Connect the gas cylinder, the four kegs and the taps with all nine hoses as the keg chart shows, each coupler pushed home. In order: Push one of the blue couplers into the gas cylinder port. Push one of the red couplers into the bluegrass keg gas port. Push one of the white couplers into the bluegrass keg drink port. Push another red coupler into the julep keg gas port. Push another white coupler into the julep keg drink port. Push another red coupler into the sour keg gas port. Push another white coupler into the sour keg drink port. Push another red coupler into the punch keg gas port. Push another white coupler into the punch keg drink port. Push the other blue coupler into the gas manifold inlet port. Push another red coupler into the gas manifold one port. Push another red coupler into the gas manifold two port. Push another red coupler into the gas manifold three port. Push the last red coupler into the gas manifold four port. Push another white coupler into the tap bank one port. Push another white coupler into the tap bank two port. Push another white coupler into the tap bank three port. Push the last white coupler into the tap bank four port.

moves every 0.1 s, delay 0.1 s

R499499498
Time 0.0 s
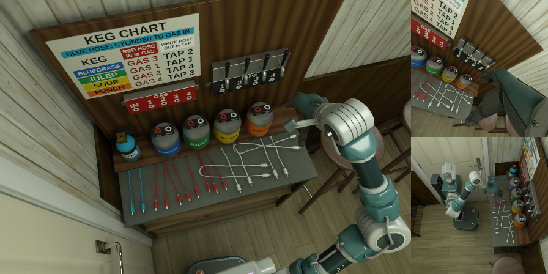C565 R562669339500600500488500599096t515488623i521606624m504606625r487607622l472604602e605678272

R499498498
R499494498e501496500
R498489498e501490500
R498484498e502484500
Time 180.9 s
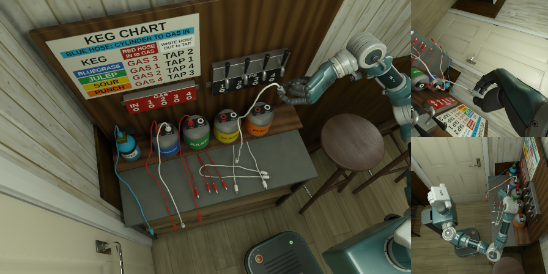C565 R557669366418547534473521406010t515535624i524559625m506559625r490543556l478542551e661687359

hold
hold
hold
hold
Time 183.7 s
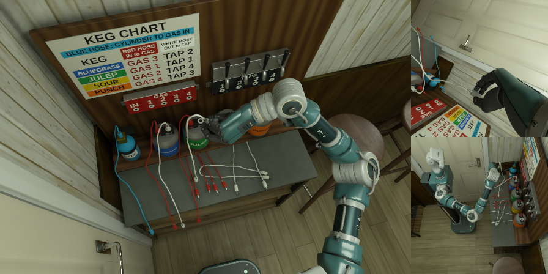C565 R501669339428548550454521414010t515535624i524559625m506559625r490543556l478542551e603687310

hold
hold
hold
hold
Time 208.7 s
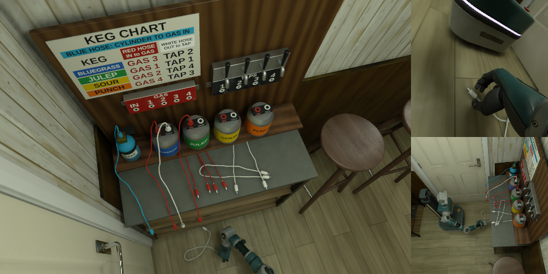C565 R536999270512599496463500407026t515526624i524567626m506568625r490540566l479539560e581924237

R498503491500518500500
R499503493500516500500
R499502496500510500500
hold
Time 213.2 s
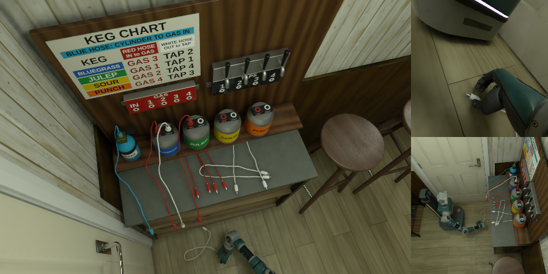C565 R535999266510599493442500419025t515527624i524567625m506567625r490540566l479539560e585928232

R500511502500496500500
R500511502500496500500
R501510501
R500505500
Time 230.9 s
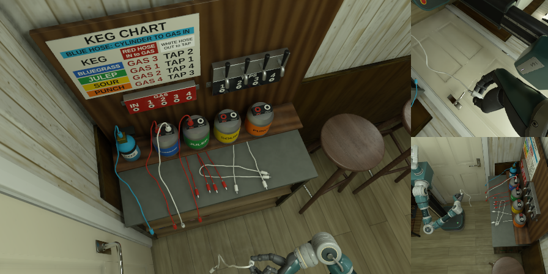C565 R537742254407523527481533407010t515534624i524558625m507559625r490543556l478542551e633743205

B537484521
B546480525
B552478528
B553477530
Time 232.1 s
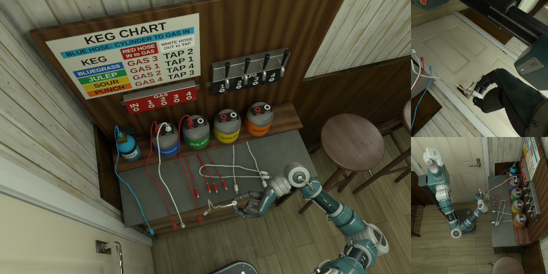C565 R527742299403523511497533406010t515534624i524558625m507559625r490543556l478542551e630743266

hold
hold
Rm498485492
hold
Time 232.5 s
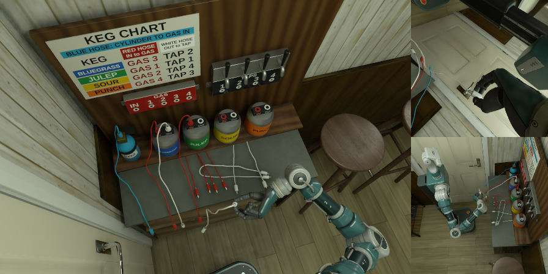C565 R527742300403523511497532405010t515534624i524558625m507559625r490543556l478542551e630743266

hold
hold
hold
Rt502524490m500486493
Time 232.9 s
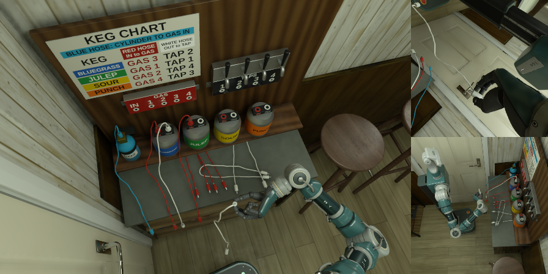C565 R527742299403523511497532405010t515534624i524558625m505558625r490543556l478542551e630743266

hold
hold
hold
hold
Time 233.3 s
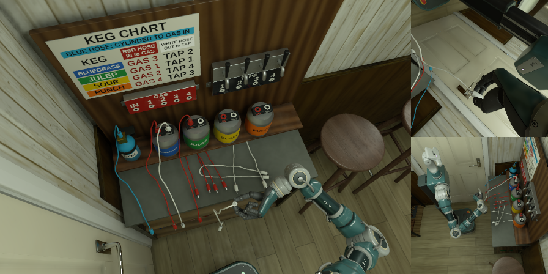C565 R527742299403523511497532405010t515534624i524558625m507558625r490543556l478542551e630743266

hold
hold
hold
hold
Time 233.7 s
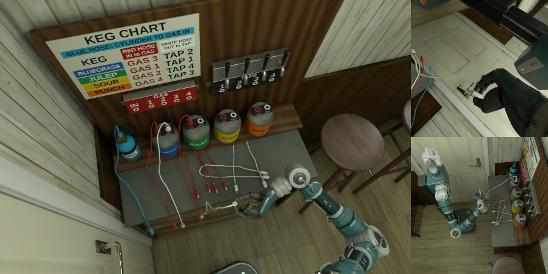C565 R527742299403523511497532405010t515534624i524558625m507558625r490543556l478542551e630743266

hold
hold
hold
hold
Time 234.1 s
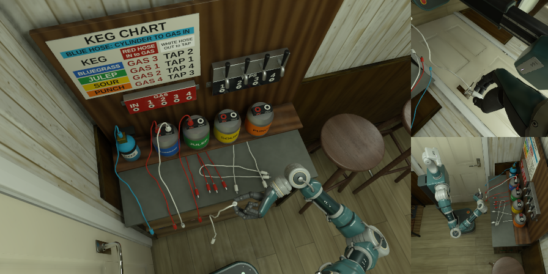C565 R527742299403523511497532405010t515534624i524558625m507558625r490543556l478542551e630743266

hold
hold
hold
hold
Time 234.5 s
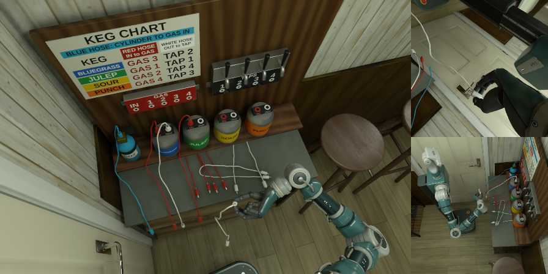C565 R527742299403523511497532405010t515534624i524558625m507558625r490543556l478542551e630743266

hold
hold
hold
hold
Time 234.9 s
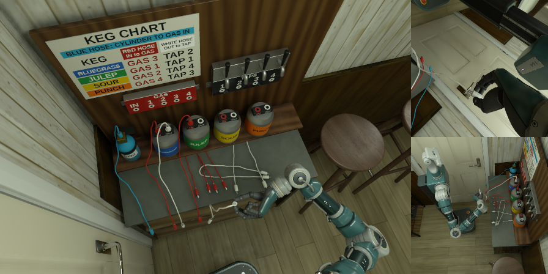C565 R527742299403523511497532405010t515534624i524558625m507558625r490543556l478542551e630743266

hold
hold
hold
hold
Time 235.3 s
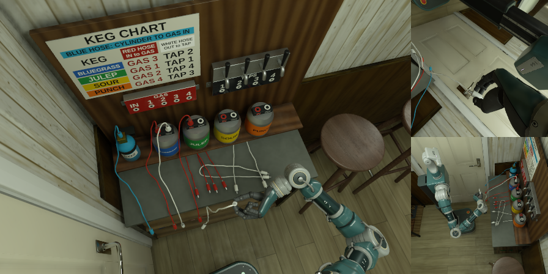C565 R527742299403523511497532405010t515534624i524558625m507558625r490543556l478542551e630743266

hold
hold
R495499510499502501500
R490498522498505502500t501522492i498490496m498487494
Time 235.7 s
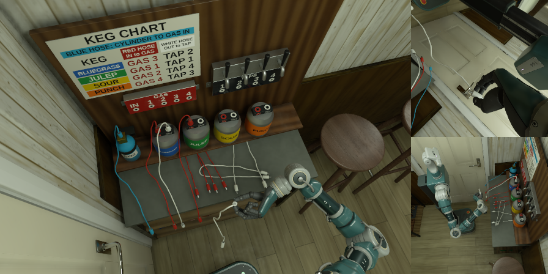C565 R526742301403523512496532405010t515534624i524558625m507558625r490543556l478542551e629744267

R485497533496508504500t501521492
R483496539496510504500m499488494
R482495542496511504500
R482495543496511505500t501520493
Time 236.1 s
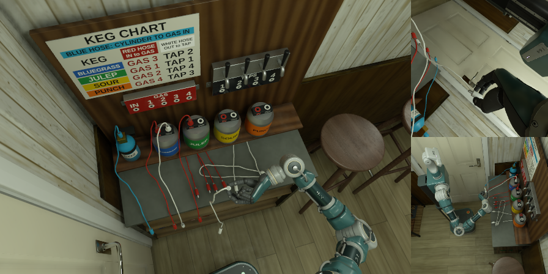C565 R520741317405519523482526405010t515534624i523558625m506558625r490543556l478542551e621746273

R482496542495511505500
R482496542495511505500e474507515
R482495543496511504500t502520493i499492497e473506516
R482496543496511504500
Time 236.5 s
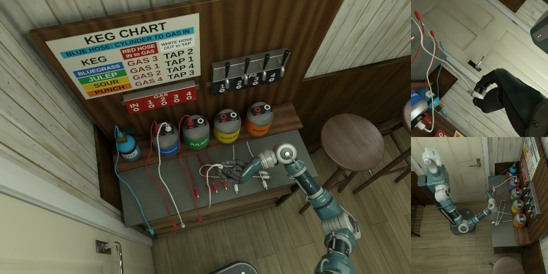C565 R513739336408514536466518407010t514533624i524558624m507558625r490543556l478542551e610749280

R482496543496512504500
R482496543496512505500
R482496543496512505500
R482497543496512504500
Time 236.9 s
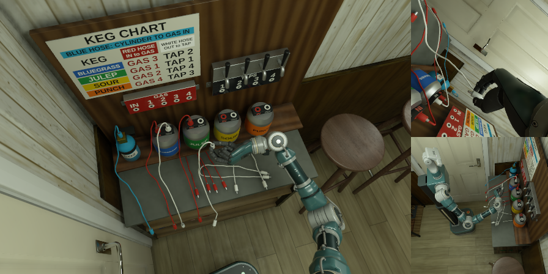C565 R506737358415511551449508414010t515533624i524558624m507558625r490543556l478542551e600749287

R483497543496513503500
R483498543497513503500
R484500543498514503500
R486504543498515502500
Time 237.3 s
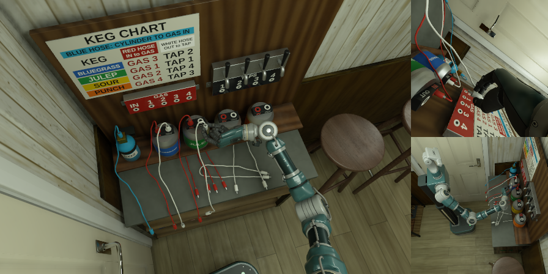C565 R500737374423510563437503423010t515533624i524558624m507558625r490543556l478542551e589746294

R489513539499516501500e474498506
R491522533500514501500e475502502
R494528520501510500500e481505498
R498526509
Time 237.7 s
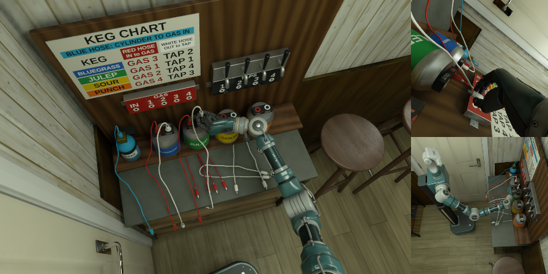C565 R497746390436509577423501436010t515533624i524558624m507558625r490543556l478542551e580746296

R500517501
R500506499500501500500
hold
hold
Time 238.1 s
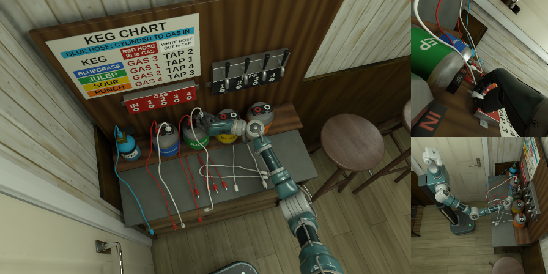C565 R497749390437509577423501437010t515533624i524558624m507558625r490543556l478542551e578748295

hold
hold
R500498498
R500498497
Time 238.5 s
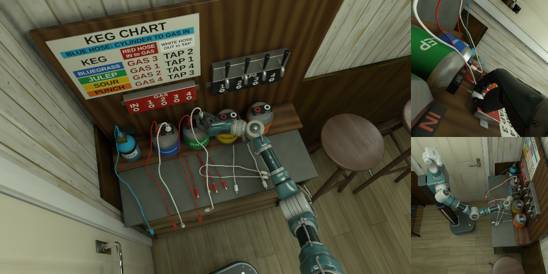C565 R497749390437509577422501437010t515533624i524558624m507558625r490543556l478542551e578748295

hold
hold
hold
hold
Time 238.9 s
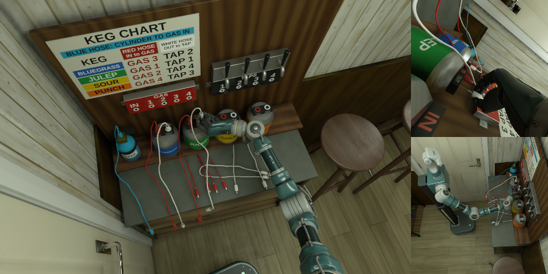C565 R497749390437509577422502437010t515533624i524558624m507558625r490543556l478542551e579748294

hold
hold
hold
hold
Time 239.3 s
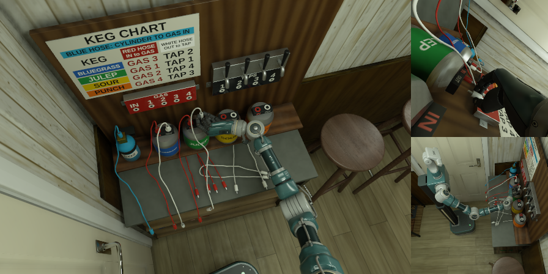C565 R497749390437509577422501437010t515533624i524558624m507558625r490543556l478542551e579748294

hold
hold
Rt503521492
hold
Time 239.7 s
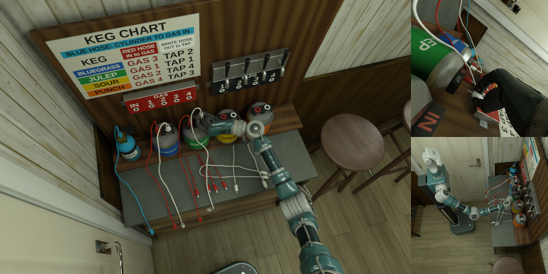C565 R497749390437509577422501437010t515533624i524558624m507558625r490543556l478542551e579748294

hold
hold
hold
hold
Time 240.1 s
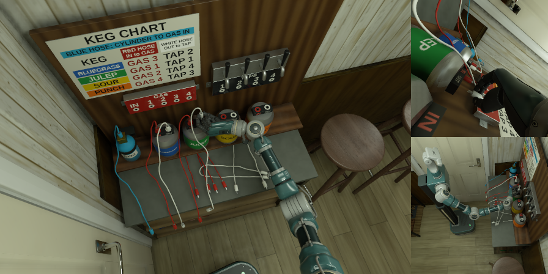C565 R497749390437509577422501437010t515533624i524558624m507558625r490543556l478542551e579748294

R498502499
R497506499
R497508499499500499500
R498508499
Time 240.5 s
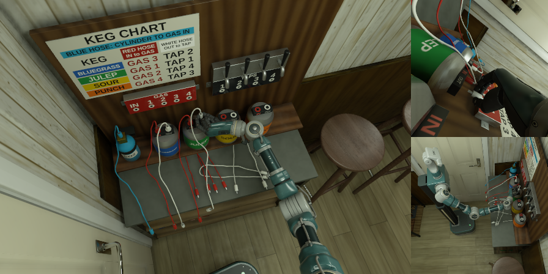C565 R496751390437510577423501437010t515533624i524558624m507558625r490543556l478542551e578748294

R499508499
R499508499
R500508499
R500508499
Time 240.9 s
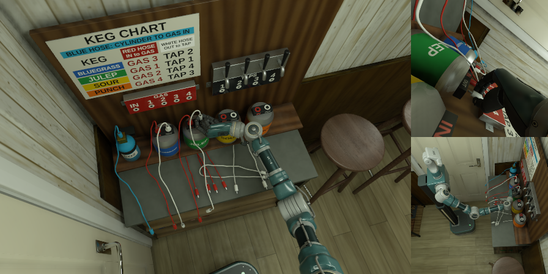C565 R496755390437511577423501437010t515533624i524558624m507558625r490543556l478542551e577748294

R499509498499500501500
R499508498498500502500
R499506498
hold
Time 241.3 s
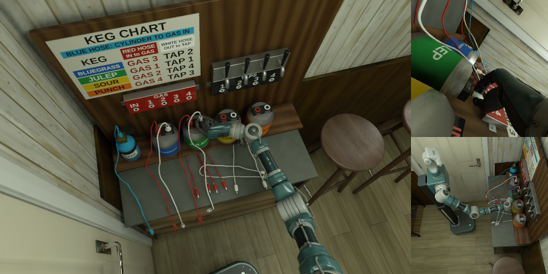C565 R496757390437510577423499437010t514533624i524558624m507558625r490543556l478542551e575748294

hold
hold
R500502498
hold
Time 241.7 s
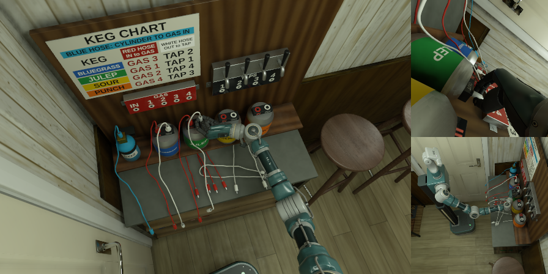C565 R496758390437510577423499437010t514533624i524558624m507558625r490543556l478542551e575749294

hold
hold
Rt503515495i499495498m499492496
R500501499t501504499i500498500m500498499
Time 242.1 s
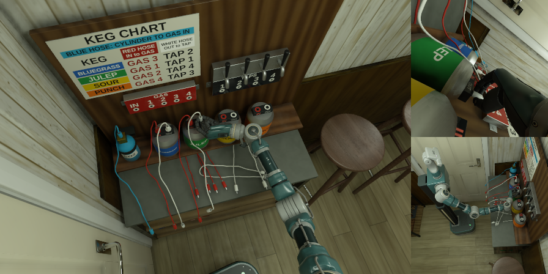C565 R496758390437510577423499437011t514533624i524558624m507558625r490543556l478542551e575749294

R500500499t500499500i500501500m500501500
R500498499499500499500t500499500i500501500m500501500
R500496499494499498500t500498500i500502500m500502500
R500492499487498496500t500498500i500503500m500502500
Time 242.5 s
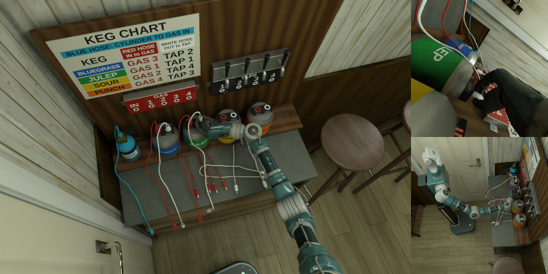C565 R496757390437516576423496436015t514530624i524560625m507561625r490543556l478542551e576748295

R500489499483498495500t500497500i500503500m500503500
R500489499482497495500t500499500i500501500
R500489500481497495500m500501500
R499489500481497495500i500501500m500502500r500498503l500498503
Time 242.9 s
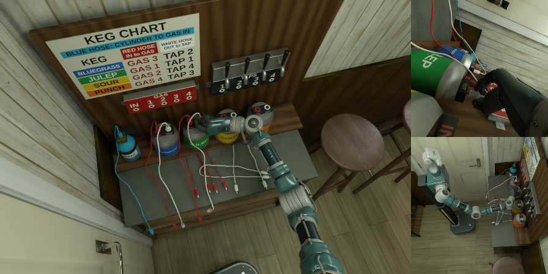C565 R496754390436536567425486436019t514529624i524562625m507563625r490543556l478542551e577740301

R500489500481497495500t501500500i500502500r500497504l500499503
R500490500481497495500r500499505l501498506
R500490501481497495500i500502501r500499503l500499504
R499491500482497495500l500500503
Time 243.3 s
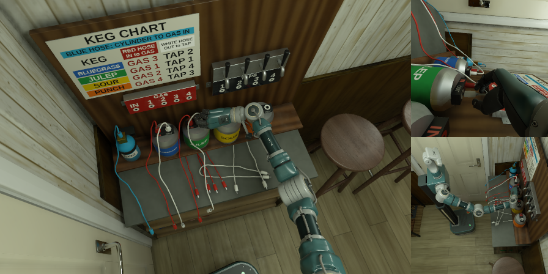C565 R497751391437559550426472439021t515529624i524564625m507565625r490541561l478540556e573729307

R499493499489498497500r500500502l500500502
Rr500500502
Rr500500502
Rr500500502l501500501
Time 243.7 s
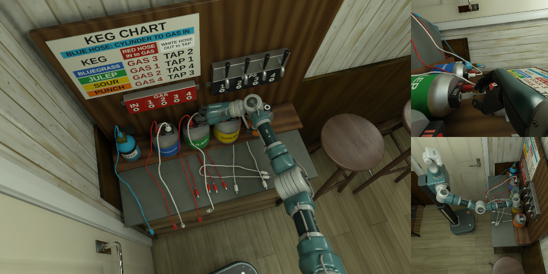C565 R497750391437563545426469440021t515529624i524565626m507565625r490540563l478540558e570724310

Rr500500502
Rr500500502
Rl500499501
Rr500500501
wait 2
R499499497t500504500i500494500m500495500
R499499496
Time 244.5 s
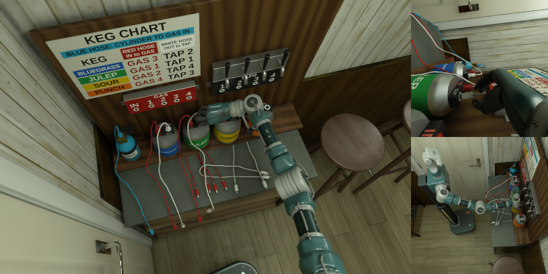C565 R496750391437563545426469440017t515530624i524562626m507562625r490540566l478539560e570725310

R500499496t500504500i499494500m500495500
Rt500504500i499494499m500495500
R500499497t500504500i500494500m500495500
Rt500504500i500494500m500495500
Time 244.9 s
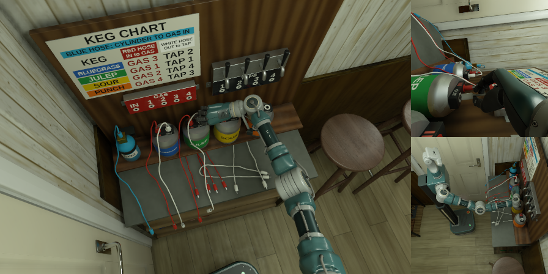C565 R496750390437563545426469440007t515535624i524555625m507557625r490540566l478539560e571725309

Rt500504500i500495500m499494500
R500500498t500499500i500494499m499494500
R501502499i500494499m500493499
R502504500m500492499
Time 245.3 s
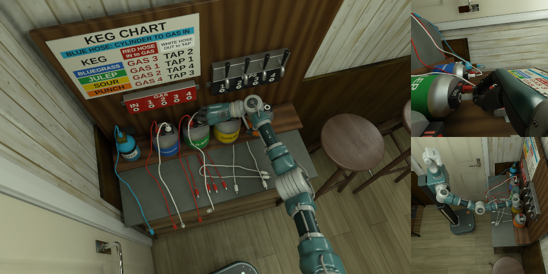C565 R497750390437563545426469440002t514533625i524548625m507553626r490540566l478539560e571725310

R502506500t501505499i499499500m500497498
R501509499t502512497i499498499m499495497r500500499l501500499
R501511499r500500497l501501498
R500513499499500499500l501500497
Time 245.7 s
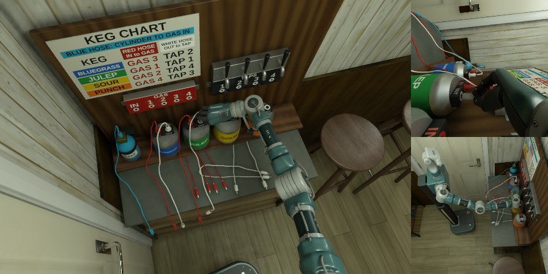C565 R497751391436562545427469440000t513535624i524549625m506552626r490540565l479539559e570724310

R500515499r500500497l500500498
R500517500r500501498l500500498
R500519500l500501499
R500519500
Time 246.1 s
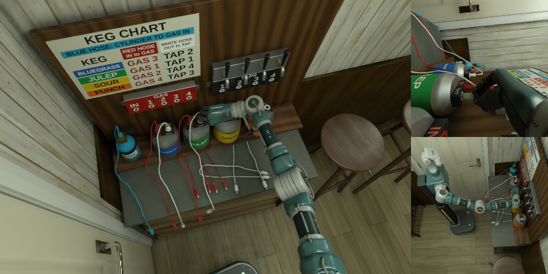C565 R498751391436562545427468439000t513536624i524549625m506552626r490541562l479540556e569723310

R500517500
R499513500
R499509499
R499506499
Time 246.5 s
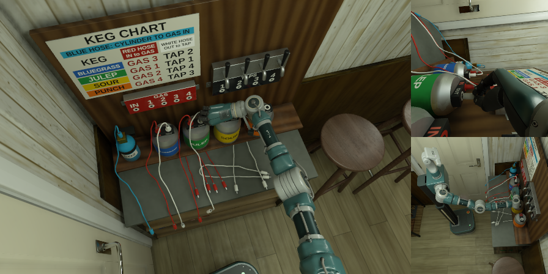C565 R498751391436562545427469440000t513536624i524549625m506552626r490541562l479540556e569723310

R499506499
hold
hold
hold
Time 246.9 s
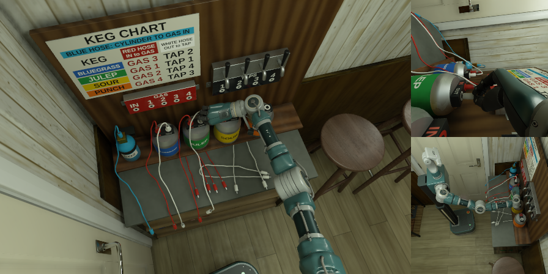C565 R497751391436563545427469440000t513535624i524549625m506552626r490541562l479540556e570724310

hold
hold
hold
hold
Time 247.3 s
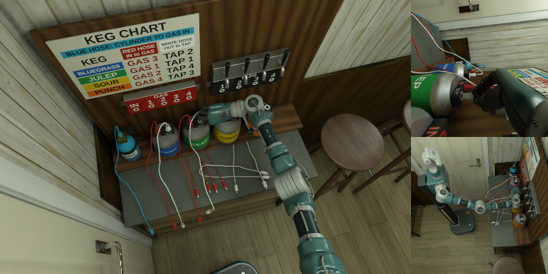C565 R497751391436563545427469440000t513535624i524549625m506552626r490541562l479540556e570724310

hold
hold
R499505498
R498504497
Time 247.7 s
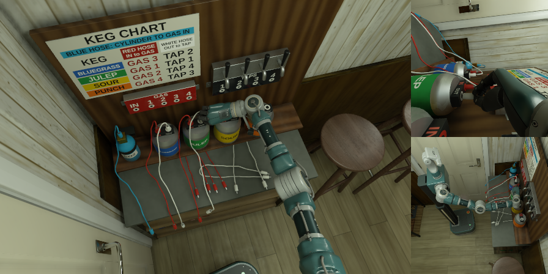C565 R497751391437563545427469440000t513535624i524549625m506552626r490541562l479540556e570724310

R498503497
R498504496
R499507497
R499510497
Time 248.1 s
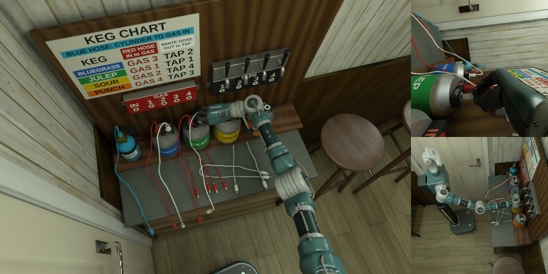C565 R497751390437563545426469440000t513535624i524548625m506553626r490541562l479540556e570725310

R499513498
R499515498
R500516498
R500514498
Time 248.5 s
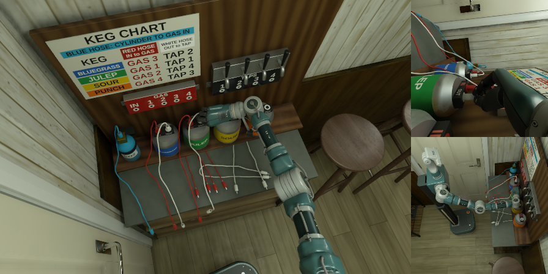C565 R497753390436562545427469440000t513536624i524548625m506553626r490541562l479540556e569725310

R500515498
R500515499
R500512499
R500509499
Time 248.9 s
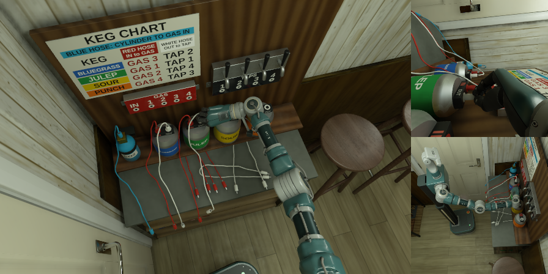C565 R497753390436562545427469440000t513536624i524548625m506553626r490541562l479540556e569724310

R500505499
R500502498
R500502498
hold
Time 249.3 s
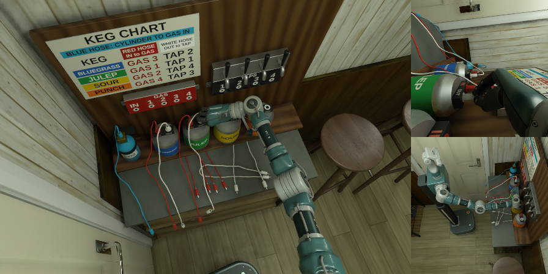C565 R497752390437563545426469440000t513536624i524548625m506553626r490541562l479540556e570725310

hold
R500502498
R499501498t502506498i499500500m500497498
R499500497t502499499i500508501m500505499r500500502l500500502
R500499496t502492500i501516501m500512499r500499503
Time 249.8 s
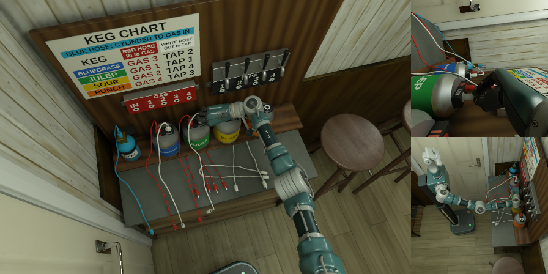C565 R497752390437564545426469440004t514535624i524551625m506556626r490541563l479540557e570725310

R505499491t502491500i501513499m500513499r500498503
R513498484t501491501i500513500m500511500r500500502l500500502e520519491
R523498474t500496500m500505500r500500502
R530497468m500501500l500499501
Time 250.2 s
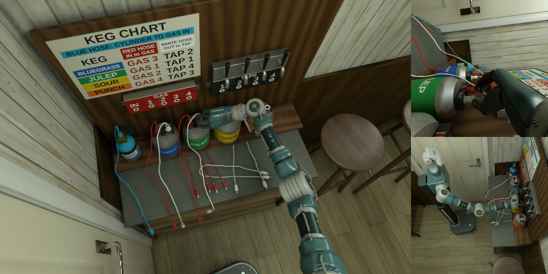C565 R501752385437564545426469440026t515526624i524566625m506568625r490540565l479540559e579733306

R535495464
R537495463
R535497460499500499500
R529502457498501498500
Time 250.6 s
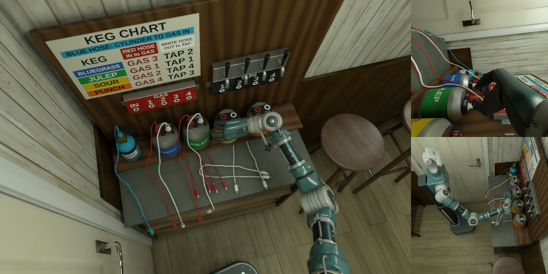C565 R518751368439565545425470441027t515526624i524567626m506568625r490540566l478539559e600740295

R516510454497502496500e537510472
R503519452496503493500e528509474
R492524455494504490500
R487525460491504488500
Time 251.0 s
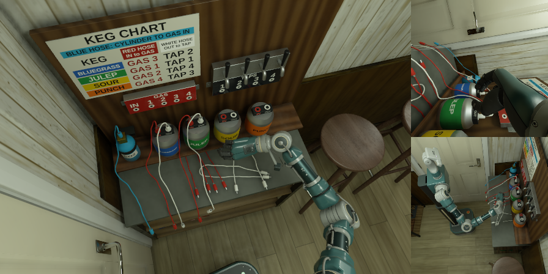C565 R519758351447572544420474446027t515526624i524567626m506568625r490540566l478539559e613743284

R487523468489504487500
R489520475488503486500
R490516481488503486500
R491513484488503486500
